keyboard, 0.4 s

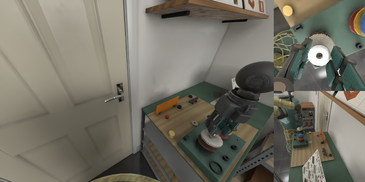R 335 340 233, 0 100 1, 98 0 -22, 39. Camera 561, 0 56 83, 100 0 0

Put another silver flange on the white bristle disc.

> d1 f14 s6 e3 x9
